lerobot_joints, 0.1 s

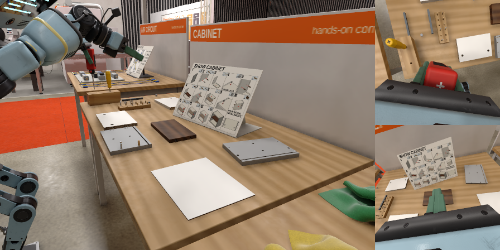R joints 127 76 -66 115 68 -64 38, 593 -389 1082, 86 8 -50, 9 -100 0, 0. L joints 140 49 -77 111 96 -94 41, 517 201 1027, 32 -14 -94, -39 -92 0, 42. Torso joints 306. Base. Camera 322 -1229 1139, 46 83 -33, 88 -48 1
{"right_j1.pos": 126.6, "right_j2.pos": 76.3, "right_j3.pos": -66.3, "right_j4.pos": 115.2, "right_j5.pos": 67.5, "right_j6.pos": -64.1, "right_j7.pos": 37.5, "right_grip.pos": 0, "left_j1.pos": 139.7, "left_j2.pos": 48.8, "left_j3.pos": -77.1, "left_j4.pos": 111.0, "left_j5.pos": 95.7, "left_j6.pos": -93.5, "left_j7.pos": 40.9, "left_grip.pos": 38, "t1.pos": 305.8, "forward.pos": 0.0, "left.pos": 0.0, "turn_left.pos": 0.0}

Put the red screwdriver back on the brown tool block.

{"right_j1.pos": 126.6, "right_j2.pos": 76.3, "right_j3.pos": -66.3, "right_j4.pos": 115.2, "right_j5.pos": 67.5, "right_j6.pos": -64.1, "right_j7.pos": 37.6, "right_grip.pos": 0, "left_j1.pos": 140.7, "left_j2.pos": 53.8, "left_j3.pos": -79.1, "left_j4.pos": 109.5, "left_j5.pos": 93.5, "left_j6.pos": -95.1, "left_j7.pos": 44.9, "left_grip.pos": 29, "t1.pos": 306.0, "forward.pos": 0.0, "left.pos": 0.0, "turn_left.pos": 0.0}
